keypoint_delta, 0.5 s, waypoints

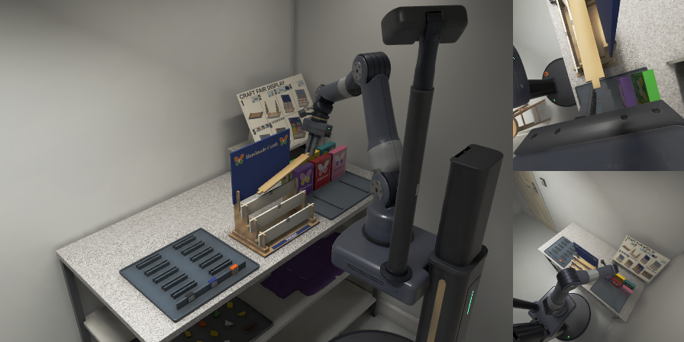R 186 779 1632, -27 92 -28, -70 1 72, 12. Base. Camera 1821, -1 46 89, 100 2 0

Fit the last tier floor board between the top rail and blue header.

R468572472457475479471475467 B500500500
